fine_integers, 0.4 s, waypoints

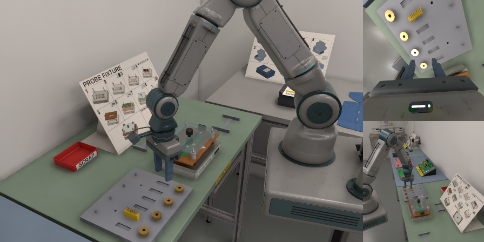R 462 168 115, 0 1 -100, 78 -63 0, 44. Base. Camera 203 920 725, 23 -84 -48, -96 -26 0
46226,16811,11490,-28257,-13542,-137,4386,0,0,0

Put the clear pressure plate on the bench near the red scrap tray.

45524,4633,14305,-30798,-6351,63,4386,-3,-1,4
